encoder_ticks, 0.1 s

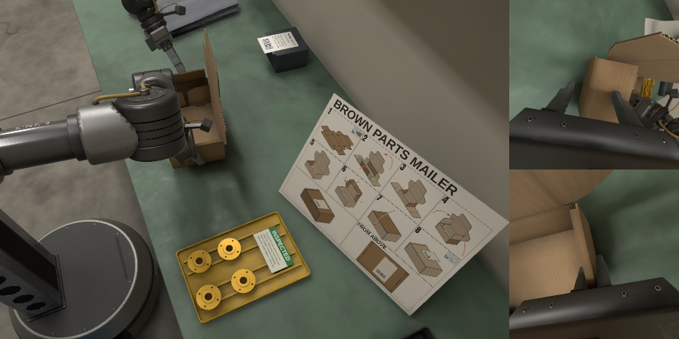R joints 88 10 -119 97 -63 -25 6, 544 -113 24, 33 -6 -94, -17 -99 0, 9. L joints 86 41 -106 99 -33 1 -37, 585 144 116, 25 -58 -77, -14 -81 57, 69. Torso joints 817. Base. Camera 436 -743 899, 22 51 -83, 92 -39 0
3047,2163,691,3148,1335,1761,2117,9,3025,2511,842,3175,1670,2059,1626,69,817,0,0,2048

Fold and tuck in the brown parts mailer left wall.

3048,2162,690,3150,1334,1757,2118,0,3028,2452,838,3187,1646,1995,1669,70,816,0,0,2048
